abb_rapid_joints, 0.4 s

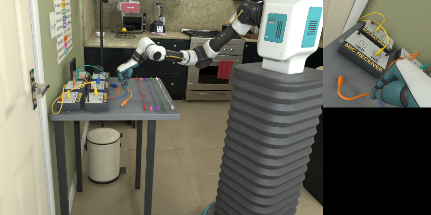R joints 8 44 95 26 -69 31, 476 -505 934, 0 1 -100, 90 -43 0, 0, tips 15 44 125, 17 53 126, 6 45 63, -10 43 56, -22 42 51. Torso joints 415. Base. Camera 1128 730 1338, -55 -76 -34, -82 56 6
MoveAbsJ [8.0,43.5,95.2,25.8,-69.2,31.0], vmax, fine, tool0;
g_MoveTo 0.0;
Set_thumb [14.5,44.0,125.3];
Set_index [16.6,52.8,126.0];
Set_middle [6.3,45.1,62.7];
Set_ring [-10.1,43.2,55.8];
Set_little [-21.9,41.8,50.8];
Set_torso [415.4];
Set_base [0.0,0.0,0.0];

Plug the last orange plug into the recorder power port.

MoveAbsJ [4.5,47.8,93.4,29.7,-64.1,31.6], vmax, fine, tool0;
Set_thumb [19.1,76.6,110.2];
Set_index [22.3,22.7,110.6];
Set_middle [6.3,44.6,62.8];
Set_ring [-10.2,43.5,55.7];
Set_little [-21.5,41.8,50.7];
Set_base [0.0,0.1,0.0];
